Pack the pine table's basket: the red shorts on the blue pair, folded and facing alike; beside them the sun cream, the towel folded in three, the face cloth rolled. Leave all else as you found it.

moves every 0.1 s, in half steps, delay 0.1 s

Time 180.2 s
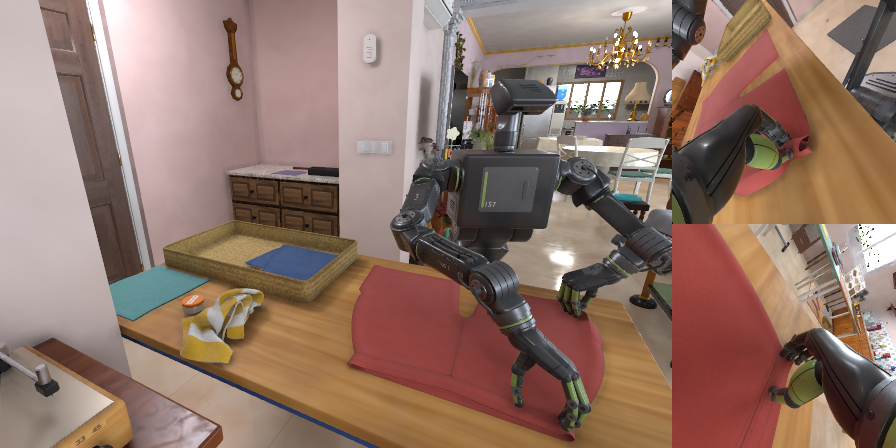C518 R589620360484595473585499447050t515514624i521579625m504580626r488580622l473582610e551571454 L655620436500600500592500462001t514463625i522448626m503446626r487452622l472451609e733597465

Ri500501501
R500498502i501501501
hold
Ri501502500
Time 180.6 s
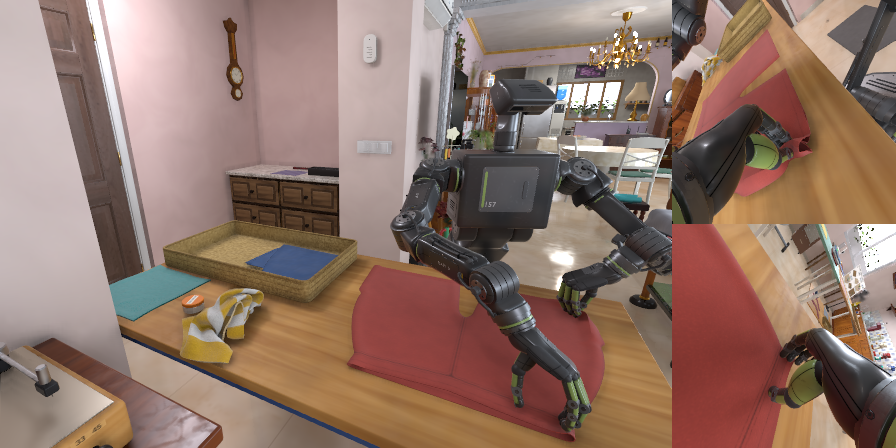C518 R589620360484595473585499447050t515514624i521578626m504580626r488580622l473582610e551571454 L655619436500600500592500462001t514463625i522448626m503446626r487452622l472451609e733597464

Ri500502500
hold
R500500502
R500502502
R500504502
hold
R500504502
R500506502i501502500
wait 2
Rt500505500i500496500m500494499r500495500l500497500
R496504504i500495500
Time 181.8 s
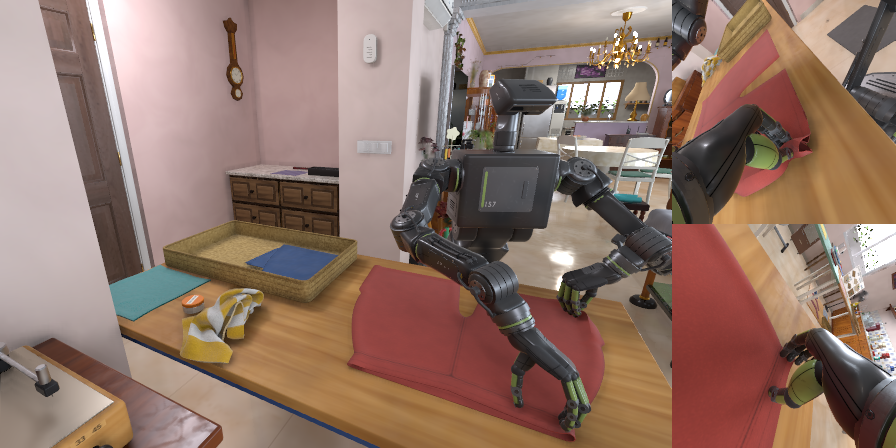C518 R589620360484595473585499447051t515514624i521579625m504580626r488580622l473582610e551572455 L655619436500600500592500462001t514463625i522448626m503446626r487452622l472451609e733596464

R494506506r500495500l500496500
R492504506t500504500i500495500m500496500r500495500l500496500
R492506508t500504500m500496500r500495500
R490506508t500504500i500495500m500496500r500495500l500496500
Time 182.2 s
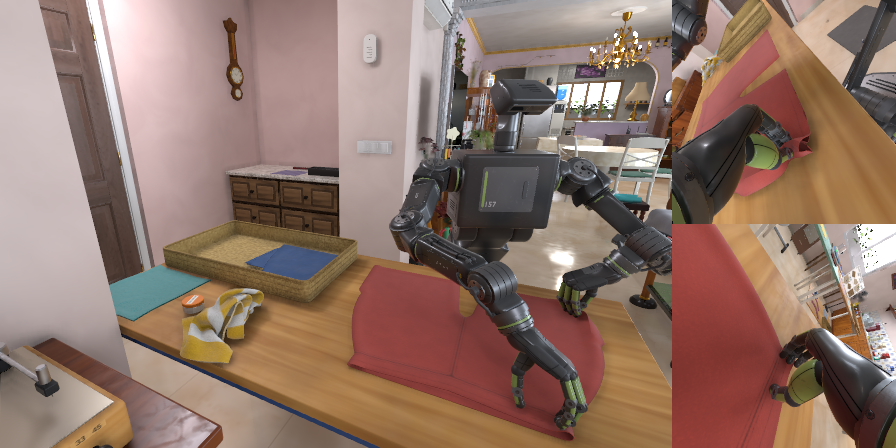C518 R588620360484595473585499447042t515518624i521576625m504573625r488574622l473577610e550572455 L655619436499600500592500462001t514463625i522448626m503446626r487452622l472451609e733597464

R490506506t500504500i501495500m500496500r500495500l500496500
R490506506t500504500m500496500r500495500l500496500
R490506506i501495500m500496500r500495500l500496500
R490508506t500504500i500494500m500496500r500495500l500495500
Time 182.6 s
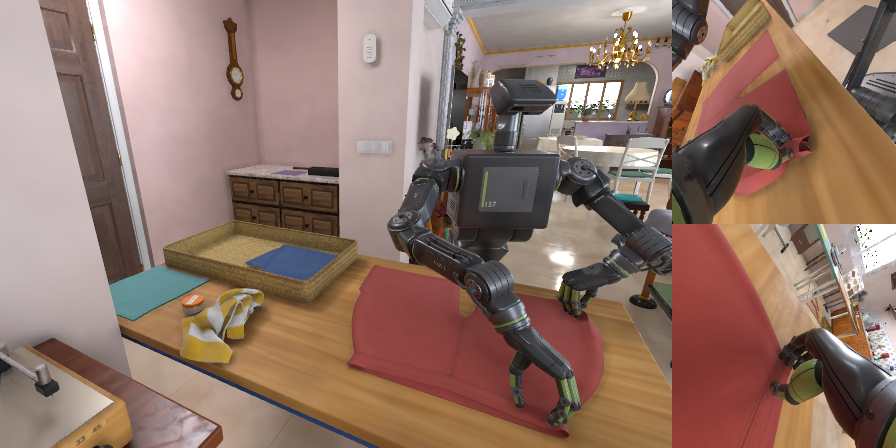C518 R587620361484595473585499447034t515522624i521574626m504568625r488567622l472572610e549572456 L655619436499600500592500462001t514463625i522448626m503446626r487452622l472451609e733597464

R490508508t500504500m500496500r500495500l500495500
R490508508t500504500i500494499m500496500r500495500l500495500
R488508508t500504500i500493499m500496500r500494500l500494500
Rt500504500m500496500r500494500l500494500
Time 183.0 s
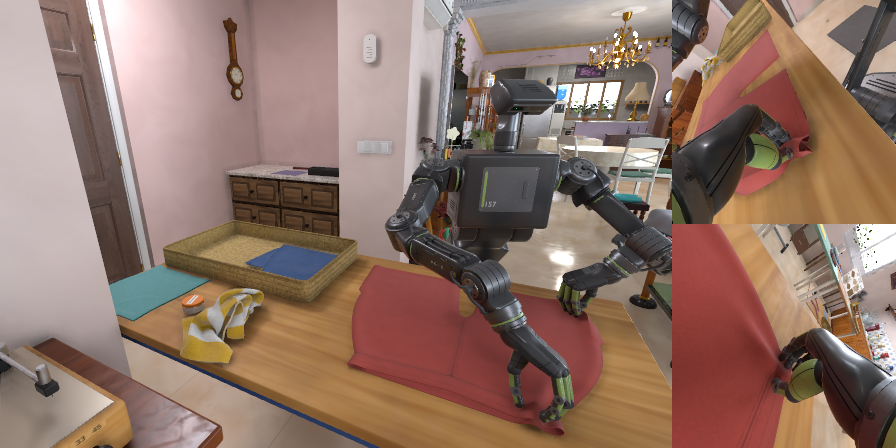C518 R586620362484595473585499447025t515527624i521571626m504563625r488561622l472567610e547572456 L655619436499600500592500462001t514463625i522448626m503446626r487452622l472451609e733597464

R490508506t500504500m500496500r500494500l500494500
R490508506t500504500i501496500m500496500r500494500l500494500
R490508506t500504500i501496500m500496500r500494500l500494500
R492508506t500504500i500495500m500496500r500494500l500494500
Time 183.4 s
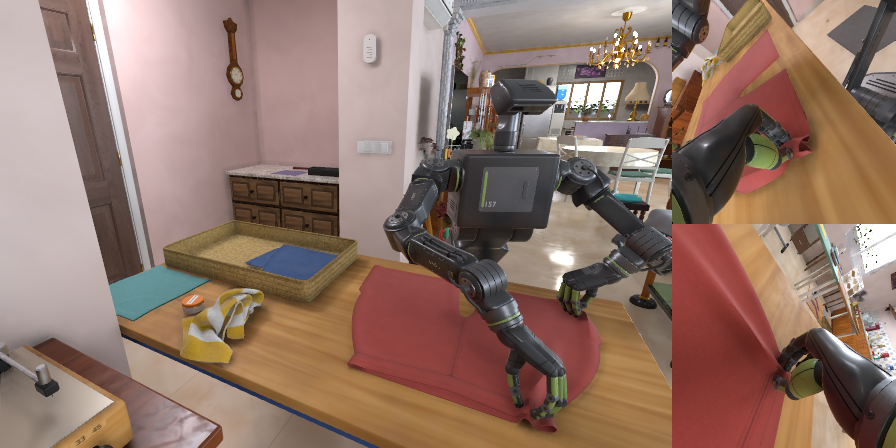C518 R585620362484595473585499447016t515531624i521567625m504559625r488554622l472559610e546572457 L655619436499600500592500462001t514463625i522448626m503446626r487452622l472451609e733597464

Rt500504500i500495500m500495500r500495499l501494500
R494508504t500505500i500495500m500495500l501494500
Rt500505500i500494500m500495500
Rt500506500i500494500m500495500r500499500
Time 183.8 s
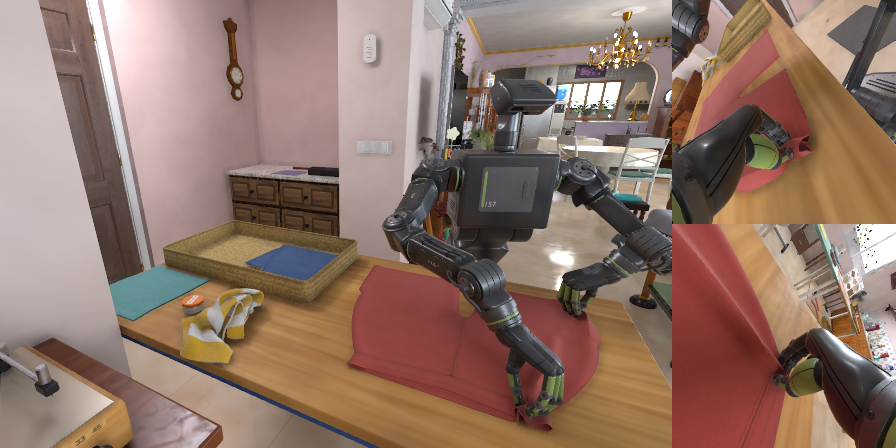C518 R585620363484595473585499447009t515534625i521563626m504554626r488548621l472552610e546573457 L655619436499600500592500462001t514463625i522448626m503446626r487452622l472451609e733597464

Rt500508499i500498499m500494499
Rt500505499i500497499m500497499r500502500l500501499
Rt501516495i500490497m500494497r500501500
Rt503527489i500484495m501491495
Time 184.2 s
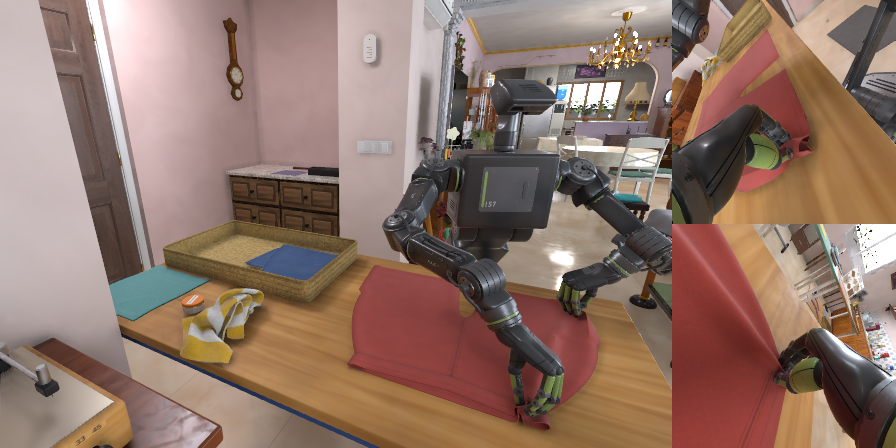C518 R585620363484595473585499447007t515535626i521561626m504553627r488547621l473549609e546572457 L655619436499600500592500462001t514463625i522448626m503446626r487452622l472451609e733597464

Rt504535483i499481493m501488494
hold
hold
hold
R494498502 L494484504
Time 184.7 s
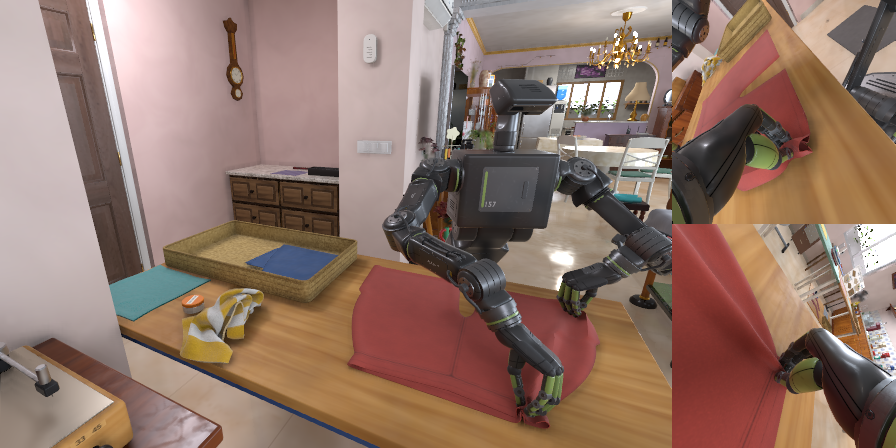C518 R585620363484595473585499447002t514538625i520556625m503554627r487548621l473550609e546572457 L655619436500600500592500462001t514463625i522448626m503446626r487452622l472451609e733597464

R492490502502502502500 L488466506
R492484502 L486456506
R492480504 L486454506
R494476504 L484456508
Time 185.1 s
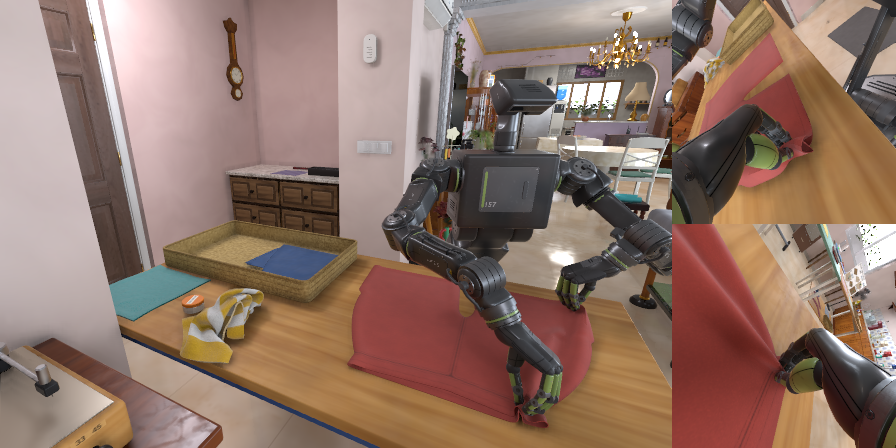C518 R584619363483595474584500446002t514538625i520556625m502554627r487548621l473550609e545572457 L653614437500600500592500462000t514462625i522448626m503445626r487451623l472451609e731595462

R496476504502502500500 L484458508
R496482504 L482462510
R496486504500500500500 L480464512
R496488504 L478466512
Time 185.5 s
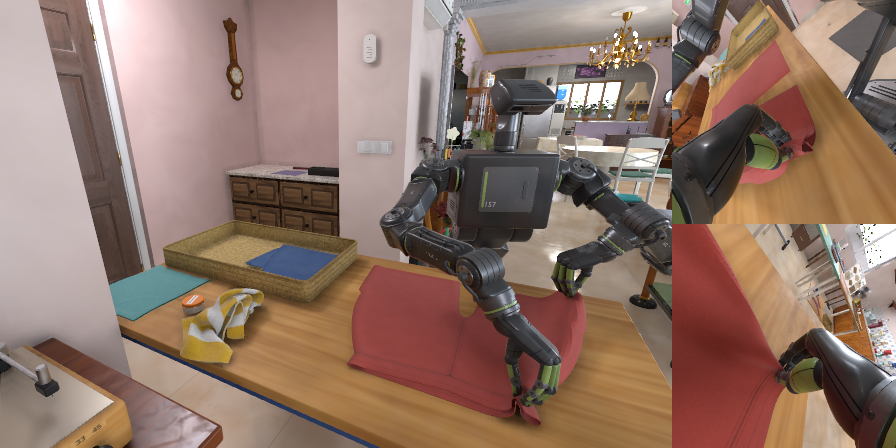C518 R582615364483595475584501445002t514538625i520555625m502554627r487548621l473550609e544570457 L649605438500600500592500462000t514462625i522448626m503445626r487451623l472451609e728593457

R496486504 L476466512
R494486504 L476466514
R494486504 L478466514
R496488504 L478468512
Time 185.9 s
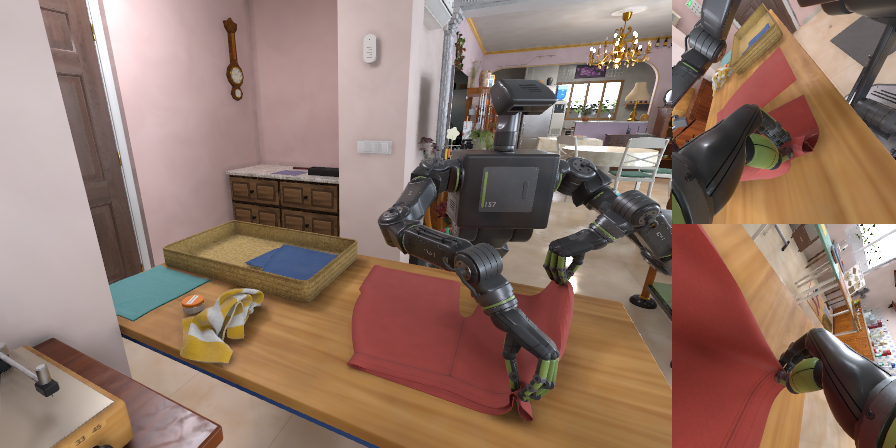C518 R581612364483595475584501446002t514538625i520555625m502554627r487548621l473550609e543569458 L644598441500600500592500462000t514462625i522448626m503445626r487452623l472451609e723590453

R496488506 L478466512
R496486506 L476466514
R496486504 L476468514
R496486504 L478466512
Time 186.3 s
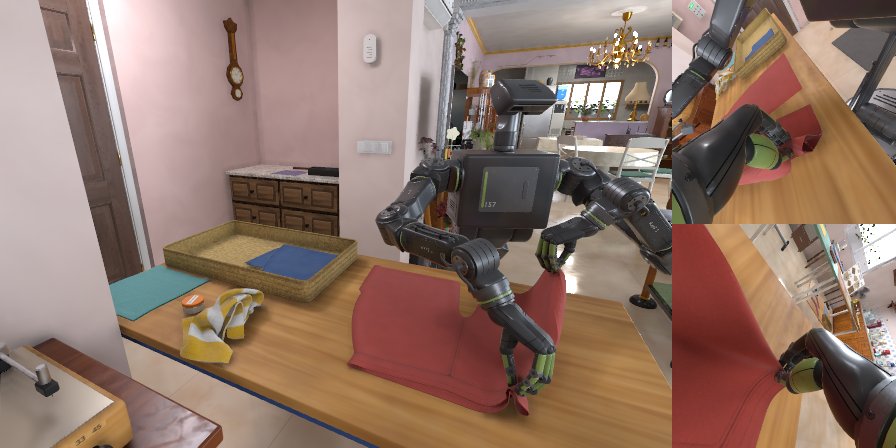C518 R580610365483595475584501446002t514538625i520555625m502554627r487548621l473550609e541568459 L639591443500600500592500462000t514462625i522448626m503445626r487452622l472451609e718587448

R496488504 L478466512
R496488504 L478466512
R496488504 L478466512
R496486504 L478466514
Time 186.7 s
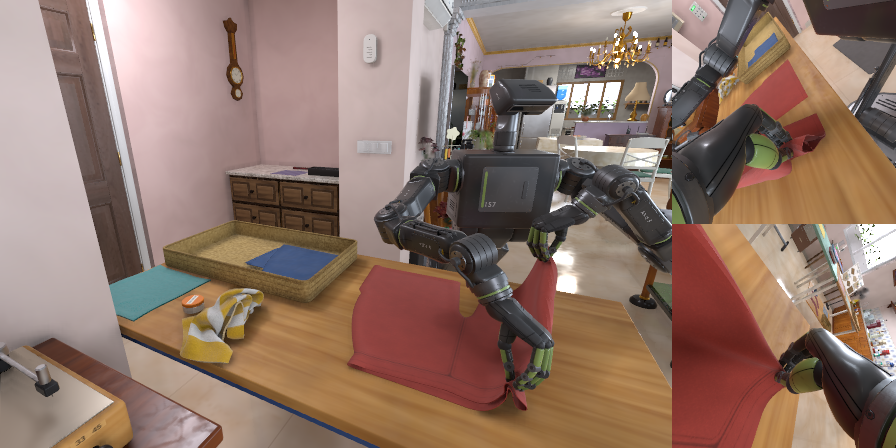C518 R579608365483595475584501446002t514538625i520555625m502554627r487548621l473550609e541567459 L634584446500600500592500462000t514462625i522448626m503445626r487452622l472451609e712583444

R496486506 L478466514
R496488506 L478466512e478468482
R496488504 L480468512e490460482
L490480508e496472488
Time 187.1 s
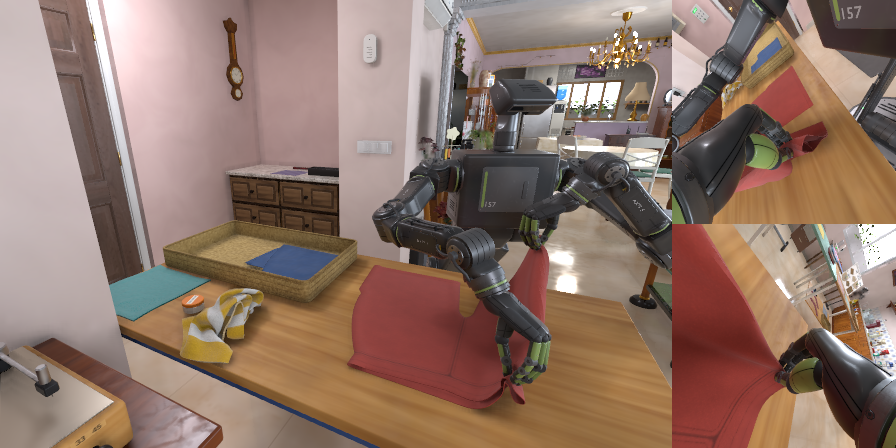C518 R578606366483595475584501446002t514538625i520555625m502554627r487548621l473550609e539566459 L629577448500600500592500462000t514462625i522448626m503445626r487452622l472451609e706578440

L498492504e500492496
L502498502
hold
hold
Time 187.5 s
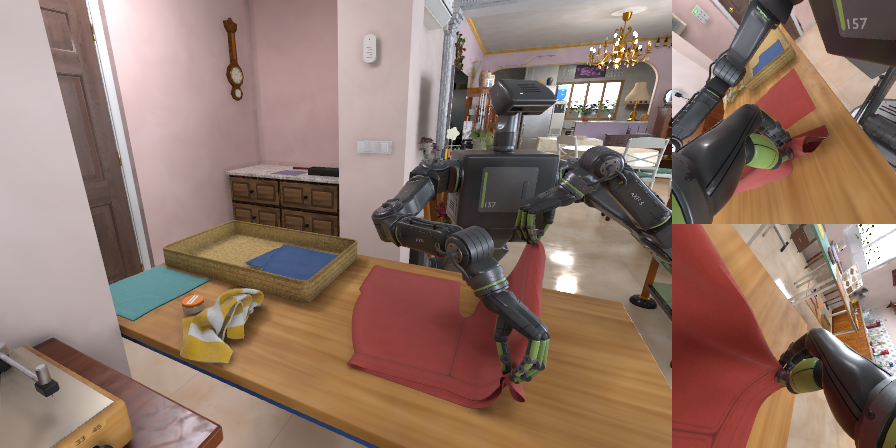C518 R578605366483595475584501446002t514538625i520555625m502554627r487548621l473550609e539566459 L628575449500600500592500462000t514462625i522448626m503445626r487452622l472451609e706574438

hold
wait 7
B498496500
B494485500
L498498504500500498500 B489472500
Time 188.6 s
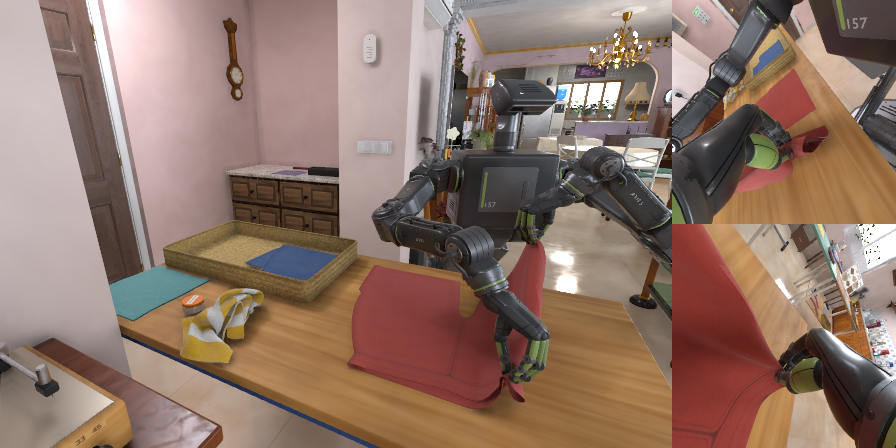C518 R577605366483595475584501446002t514538625i520555625m502554627r487548621l473550609e539566460 L627575449499600500592501462000t514462625i522448626m503445626r487452622l472451609e705575439

B484461501
B480452501
B478446500
B477443500
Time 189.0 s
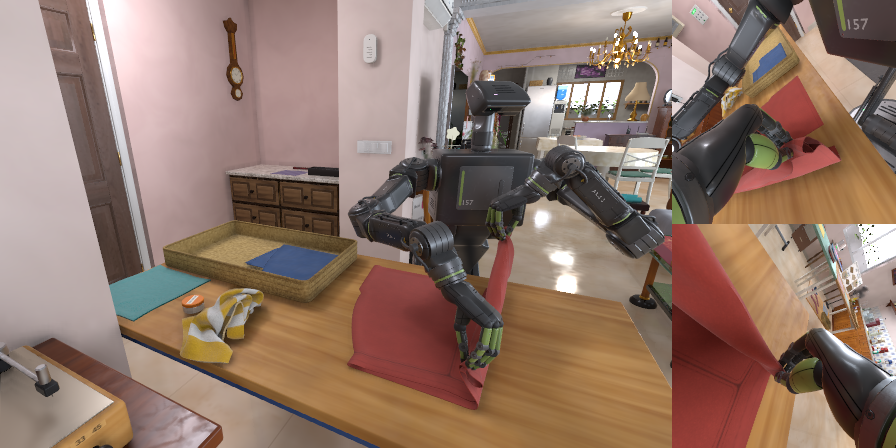C518 R560605376483595475584501446002t514538625i520555625m502554627r487548621l473550609e523566468 L609575459500600500592500462000t514462625i522448626m503445626r487452622l472451609e690574447

B477444501
L502498500 B479450501
B483458500
B487468500
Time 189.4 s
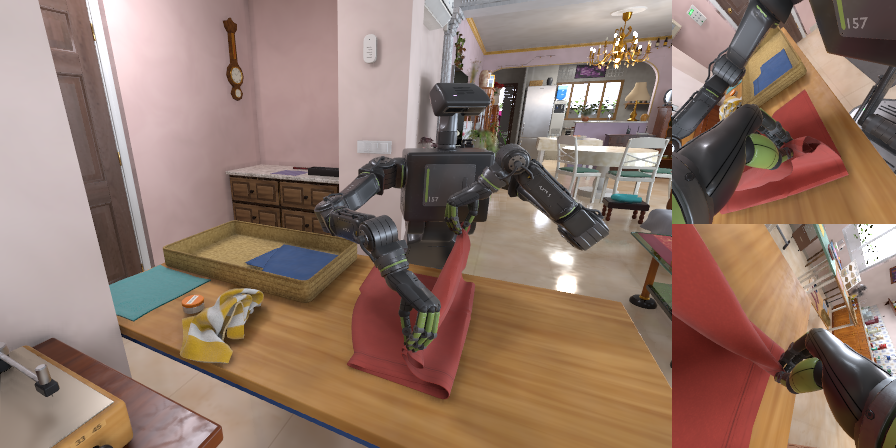C518 R537605388483595475584500446002t514538625i520555625m502554627r487548621l473550609e501566479 L586575471501600500593499462000t514462625i522448626m503445626r487452622l472451609e668574459

B492479500
hold
hold
hold
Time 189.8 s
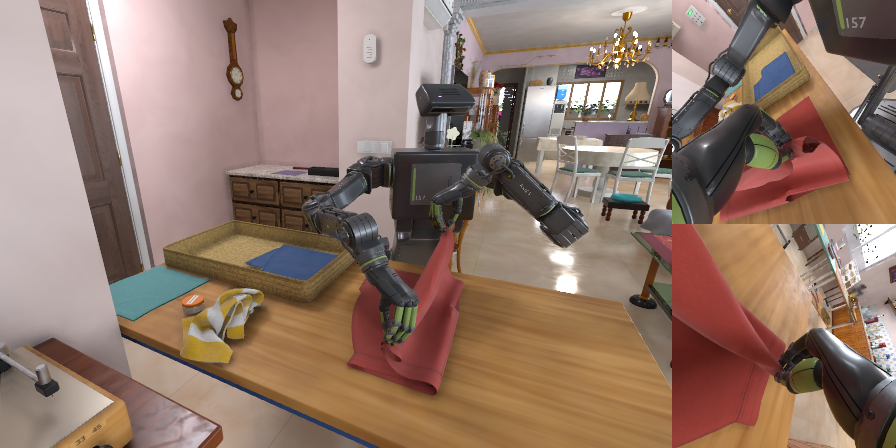C518 R530605391483595475584500446002t514538625i520555625m502554627r487548621l473550609e492566484 L580575474501600500593499462000t514462625i522448626m503445626r487452622l472451609e659574464

hold
hold
hold
hold
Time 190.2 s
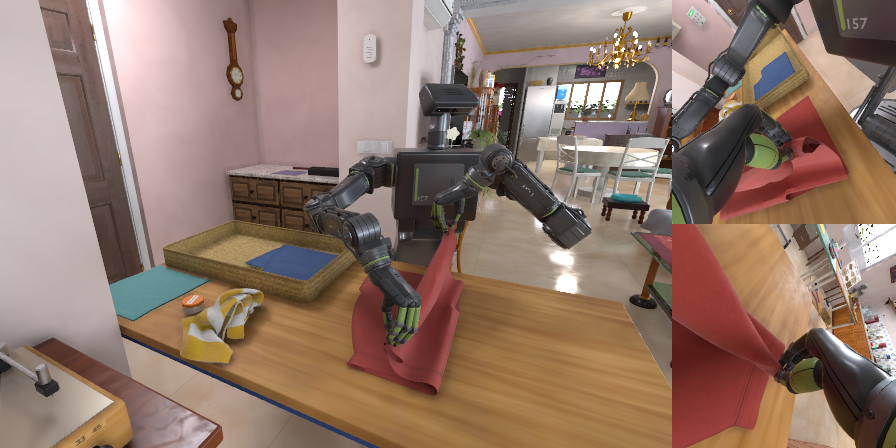C518 R531605391483595475584501446002t514538625i520555625m502554627r487548621l473550609e492566484 L580575474500600500593500462000t514462625i522448626m503445626r487452622l472451609e659574464

hold
hold
hold
hold
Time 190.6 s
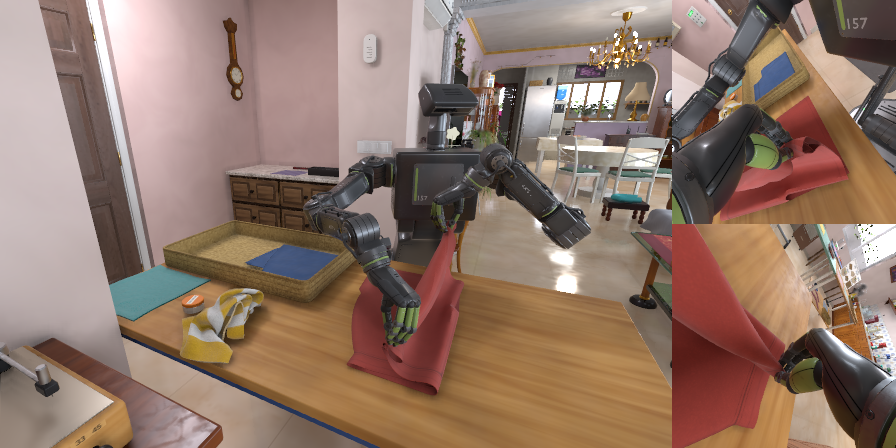C518 R531605391483595475584501446002t514538625i520555625m502554627r487548621l473550609e492566484 L580575474500600500593500462000t514462625i522448626m503445626r487452622l472451609e658574464

R498498504 L488508510
R496500506 L476518516
R494502506 L470522518
R494502506 L470522518
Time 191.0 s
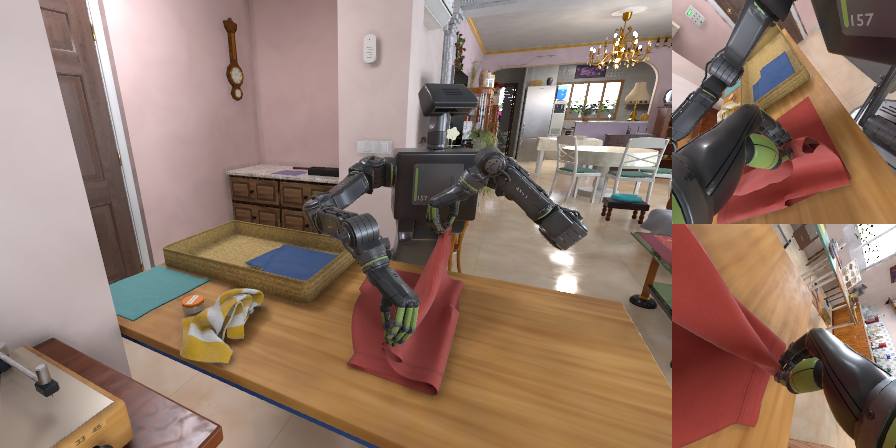C518 R530605391483595475584501446002t514538625i520555625m502554627r487548621l473550609e492566485 L577578476501600500593500462000t514462625i522448626m503445626r487452622l472451609e657575464

R494502506 L470522518
R494500506 L470522518
R496500504 L472522518
R496502504 L472522518e488502500
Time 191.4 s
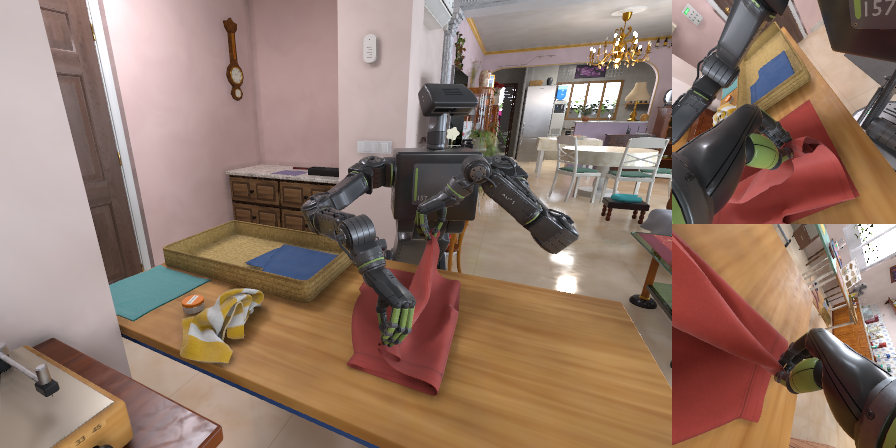C518 R528606392483595475584501446002t514538625i520555625m502554627r487548621l473550609e490567486 L570583479501600500593499462000t514462625i522448626m503445626r487452622l472451609e652578464

R496502506 L470522518e494492496
R494500506 L472520518e490494496
R494500506498500500500 L472522518r500501499
R494500506 L472522518
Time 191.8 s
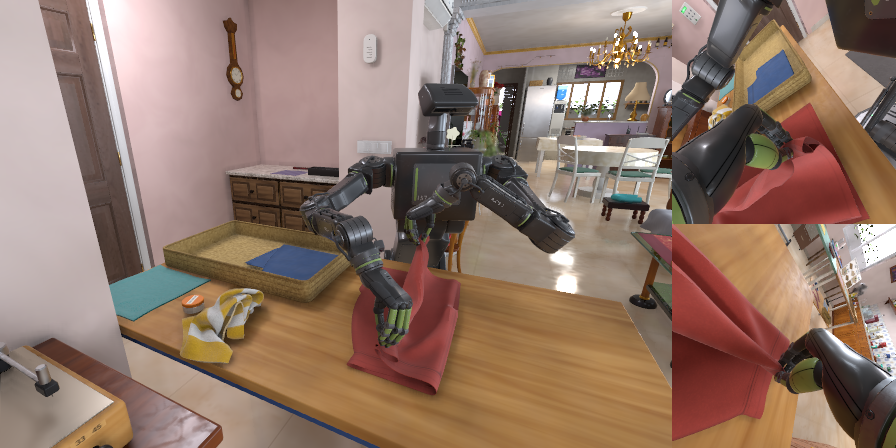C518 R527607393483595474584501446002t514538625i520555625m502554627r487548621l473550609e489568486 L563588483501600500593499462000t514462625i522448626m503445626r487452622l472451609e649578464

R496500504 L472522518
R496502504 L472522518500500502500
R496506506 L476528516
R496508506 L480532514
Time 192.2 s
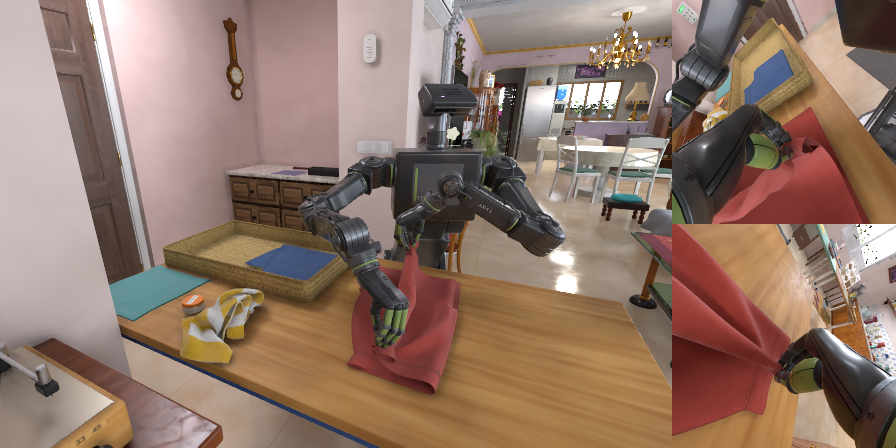C518 R525608394483595474584500446002t514538625i520555625m502554627r487548621l473550609e488568488 L557594487500600500592500462000t514462625i522448626m503445626r487452622l472451609e644580465

R496508504 L480534516
R496508504 L480534516
R496508506 L480534514
R496508506 L480534514
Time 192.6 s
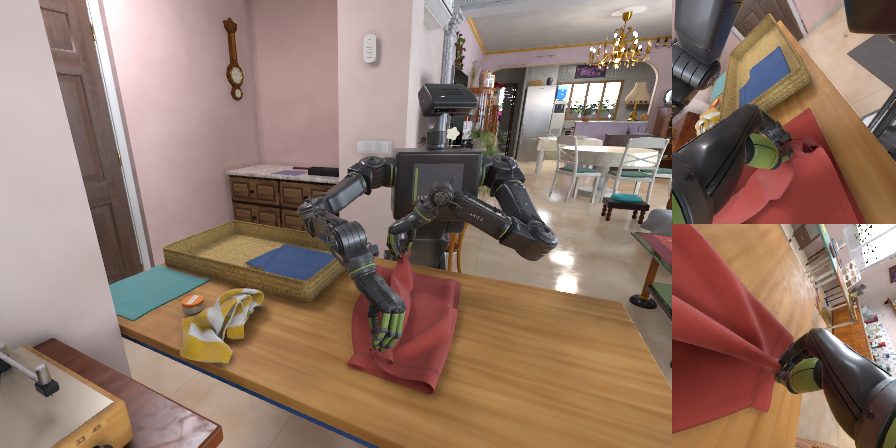C518 R524611394483595474584500446002t514538625i520555625m502554627r487548621l473550609e487570489 L552602489500600500592500462000t514462625i522448626m503445626r487452622l472451609e641585467

R496510504 L480534514
R496510504 L482534514
R496508506 L480534514
R496508506 L482532514
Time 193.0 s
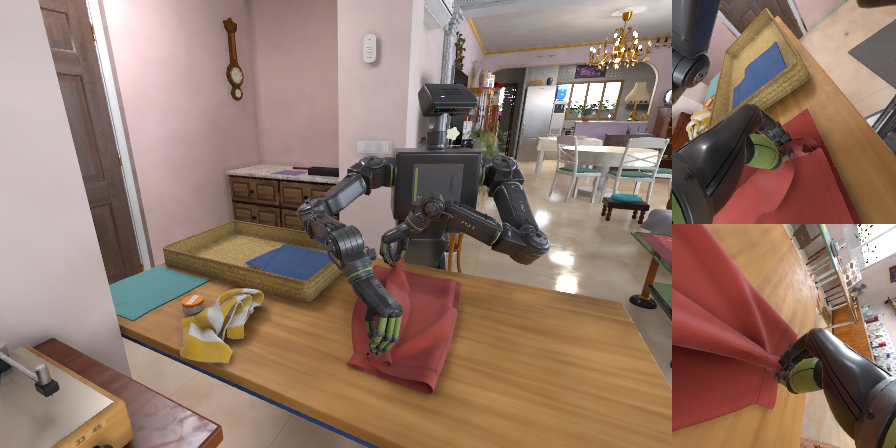C518 R523613395483595474584500446002t514538625i520555625m502554627r487548621l473550609e487571490 L547610492500600500592500462000t514462625i522448626m503445626r487452622l472451609e638588469

L490518510
hold
L502498502
hold
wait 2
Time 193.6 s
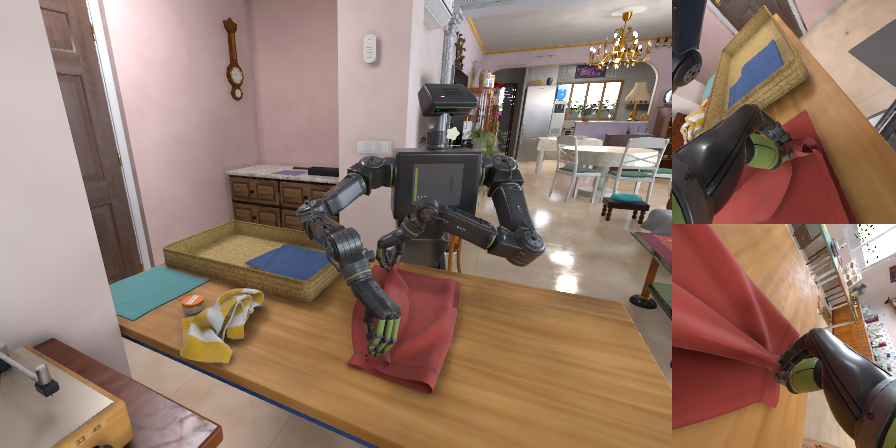C518 R522614395483595474584500446002t514538625i520555625m502554627r487548621l473550609e486571490 L545613493500600500592500462000t514462625i522448626m503445626r487452622l472451609e636591471

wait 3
Rt505529486i501489495m502490494r500502501l499502501 Lt505471487i497514494m501507496r500498500l499498500
Rt503510495i501502499m501504498r500508501l496511502 Lt503490495i499497499m501496498r500492500l498490501
R502498500t501488500i501516501m501520501r499524501l498521502 Lt502513499i499482500m501483500r498473502l499478501
Rt501478500i500517501m501521499r499526500l500523500 Lt502522500i501479500m501479500r499471501l500476500
Rt500474501i500520501m501518499r500520499l502516499 L504498502498502500500t501527501i500483499m501482500r501480500
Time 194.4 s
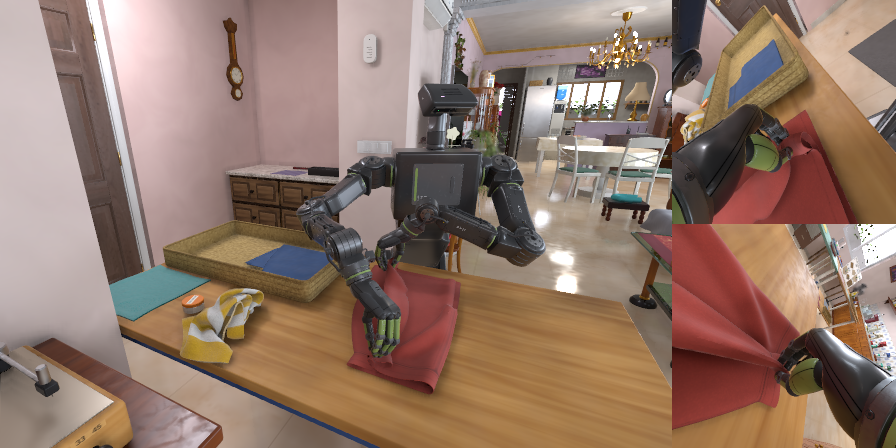C518 R522615395483595474584500446015t515535624i521564625m503566627r487563623l470565611e486571490 L545613494500600500592500462013t515465623i521438626m504435625r486436623l470436611e636591471

R502496502t500486500i500510500m501507498r501509499 L502498502t500514500i500489499m500492499r502493498l501491499
R496494506t500496500i500504500m500502499l502505499 L496496504t500504500m500498500l501494499
R488492510 L492494506
R482492512 L490492508l501498500
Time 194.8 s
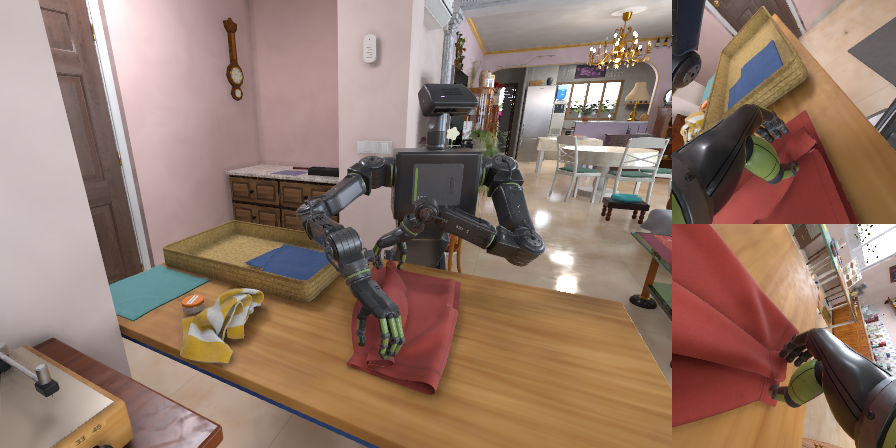C518 R522614396483595474584500446047t515516624i521578625m504577625r488577622l472578610e486571490 L544613494500600500592500461046t515484624i521423625m504423625r488423621l472422609e636590471

R482494512 L490492508
R484494510 L488492508
R484492510 L488492508
R484490512 L490494508
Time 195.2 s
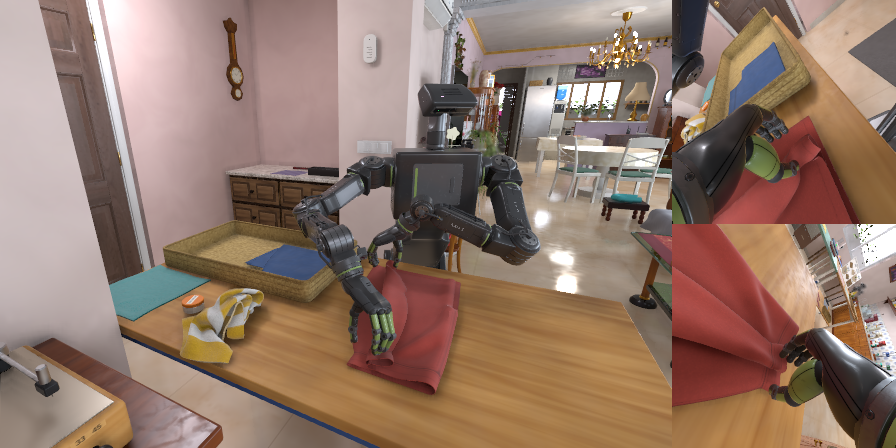C518 R517613398483595474584500446046t515516625i521577625m504577625r488577622l473579609e483571493 L541612495500600499592500461046t515484624i521423625m504423625r488423621l472421609e632590471

R486490512 L492490508e488482492
R490476510 L494478506e494464480
R492462510 L498466502e496450474
R494456512 L502460502e498448476
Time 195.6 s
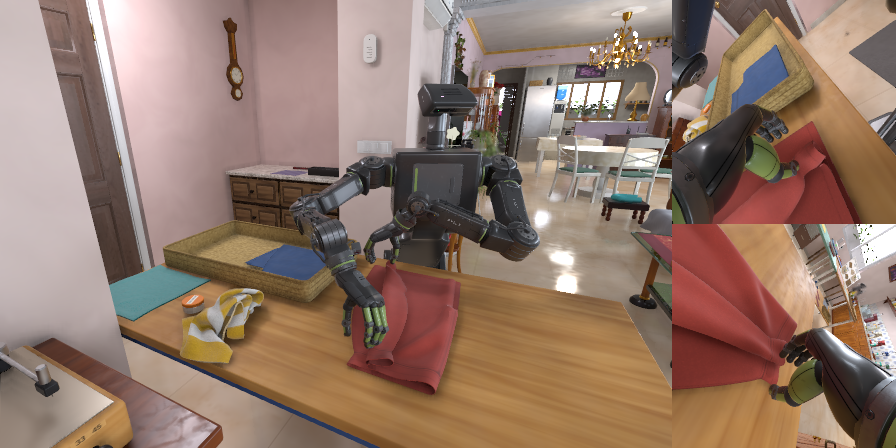C518 R514610400483595474584500446046t515516625i521577625m504577625r488577622l473579609e481570495 L539609496500600499592500461046t515484624i521423625m504423625r488423621l472421609e630586469

R494456512 L504458502e500446476
R494454512 L502460502e500446478
R496458512 L502462502e498448482
R498472508 L502476502e498466490
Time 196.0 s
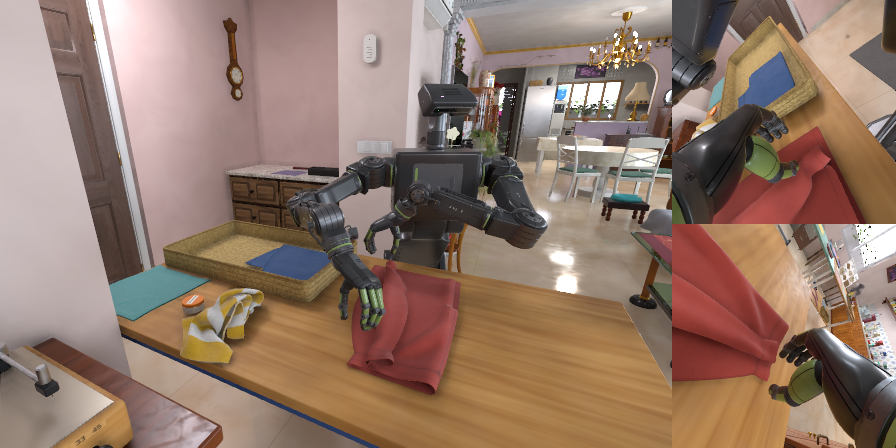C518 R512601402483595474584500446046t515516625i521577625m504577625r488577622l473579609e478566496 L540600496500600499592500461046t515484624i521423625m504423625r488423621l472421609e630574464

hold
R502496500 L502498500
hold
R504496504 L506496498
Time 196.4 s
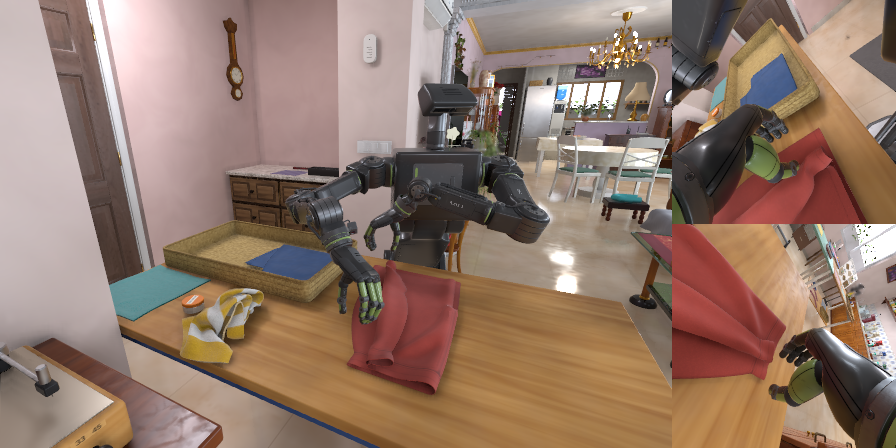C518 R512598402483595474584500446046t515516625i521577625m504577625r488577622l473579609e478565496 L540599496500600500592500461046t515484624i521423625m504423625r488423621l472421609e630570462

R508496512502498498500 L526494480
R512494520504498496500 L548490458500502500500
R516492522506500498500 L560488448500504500500
R516492522506500498500 L560488446500506500500
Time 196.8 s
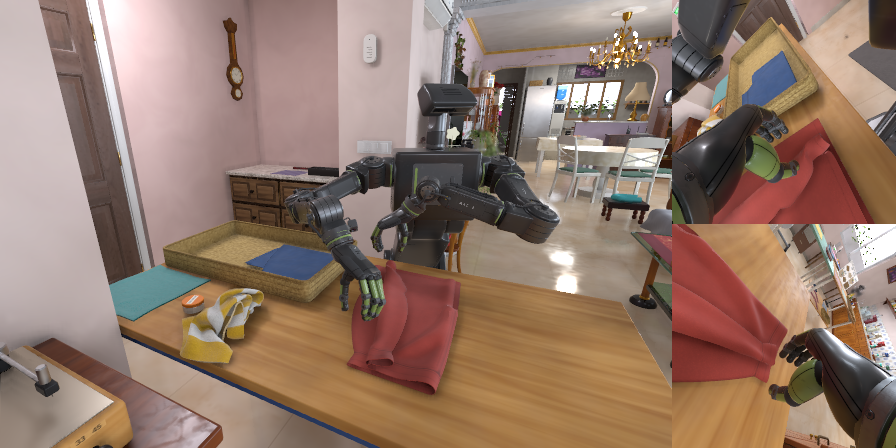C518 R514598405485596476585500447046t515516625i521577625m504577625r488577622l473579609e477565497 L546597490500600500592500460046t515484624i521423625m504423625r488423621l472421609e636570461

R514492522504498496500 L560490448
R512494522504498496500 L558490448500504500500
R514494524506498498500 L558488448500504500500
R516492522506500498500 L558490448502504498500
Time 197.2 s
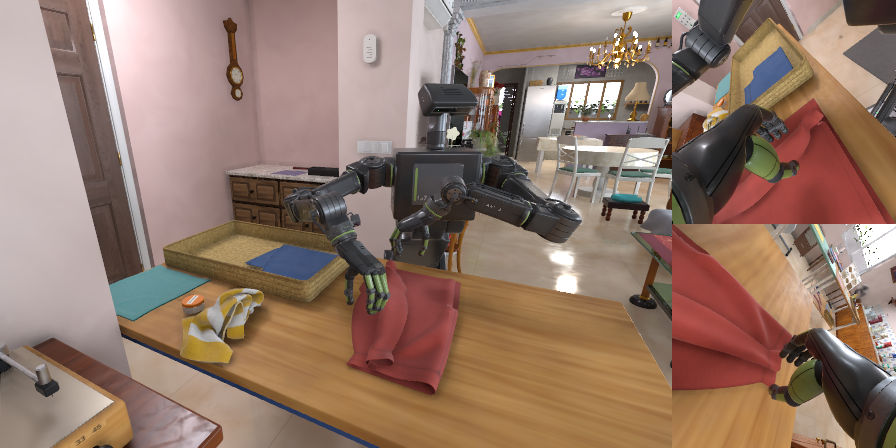C518 R517597410487597479585500447046t515516625i521577625m504577625r488577622l473579609e476565499 L559595478499600500590500457046t515484624i521423625m504423625r488423621l472421609e649569461

R516492522504500498500 L560490448502504500500
R516492524504498496500 L560490446500504500500
R524498536508498496500 L556496442
R534504546510498494500e490498512 L554504436
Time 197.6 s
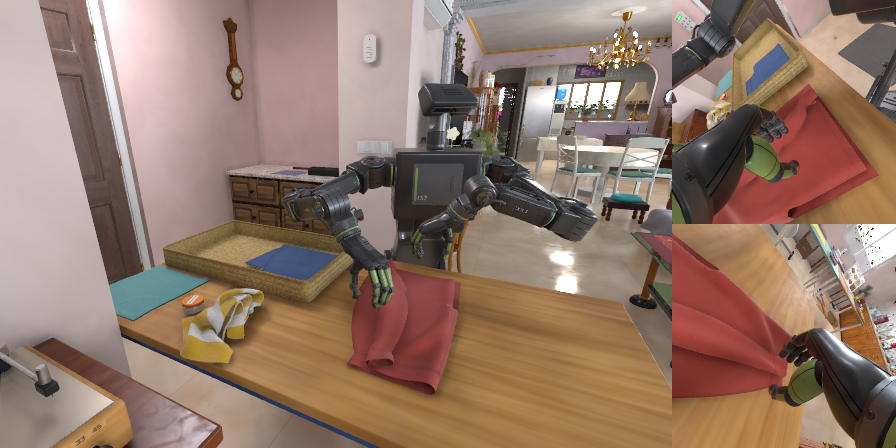C518 R520596415490598483586500448046t515516625i521577625m504577625r488577622l473579609e475565500 L571593466500600500589500455046t515484624i521423625m504423625r488423621l472421609e661569462

R540506552510498494500 L556508436
R540506552510498494500 L556508434
R542506552510498494500 L556508434
R540506552510498494500 L554508436
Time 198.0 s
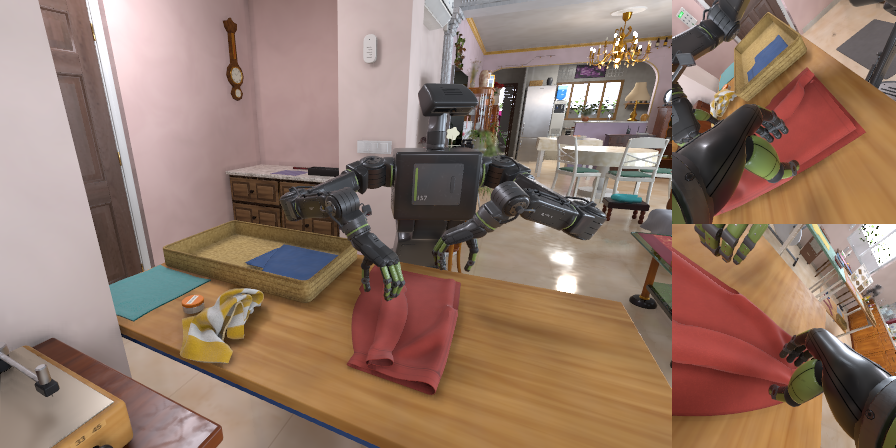C518 R529598426494599490586500450046t515516625i521577625m504577625r488577622l473579609e472565503 L583596451500600500589500455046t515484624i521423625m504423625r488423621l472421609e668569464

R538506552510498496500 L554506434
R540508552510498496500 L554506434
R540506552510498494500 L554508436e506486498
R536506548510498494500 L550508440
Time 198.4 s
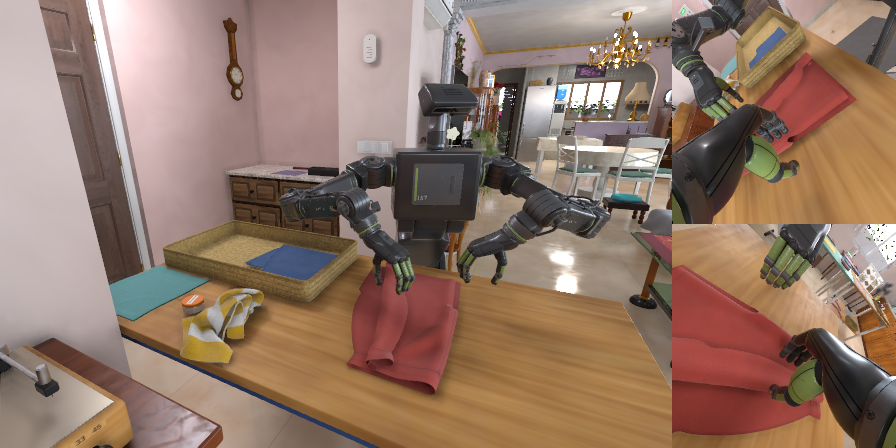C518 R537600437498600497587500451046t515516625i521577625m504577625r488577622l473579609e471567506 L594597436500600500589500455046t515484624i521423625m504423625r488423621l472421609e671568465

R522504530 L532502464500502500500
R510500512
L500498502
L500498502
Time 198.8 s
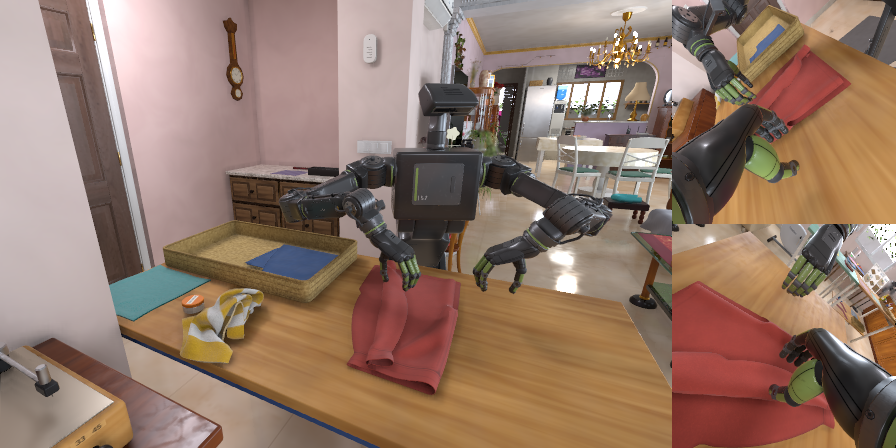C518 R541601442500600500587500451046t515516625i521577625m504577625r488577622l473579609e470568507 L599598429500600501589501454046t515484624i521423625m504423625r488423621l472421609e672566465

R500500502t500507500i500495500m500495500r500495500l500495500
R506510502500492500500
R512524504500486500500i500495500r500495500l500495500
R514530506500482500500t500503499i500498500m500499500l500497500
